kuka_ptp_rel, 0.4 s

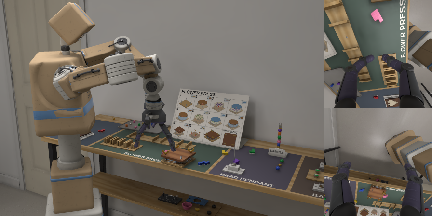R joints 122 58 -115 123 -83 15 5, 320 -360 212, 0 0 -100, -84 54 0, 126, tips 0 -75 146, 0 74 147. L joints 109 4 -127 87 -56 21 -151, 418 132 132, 0 0 -100, -80 -60 0, 18, tips 0 18 146, 0 -17 146. Torso joints 597. Base. Camera 38 -1577 692, 24 94 -26, 97 -25 -1

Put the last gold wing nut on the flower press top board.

L: GRIP(17.5)
SET_base({forward -16.0, left 47.3, turn_left -2.98})
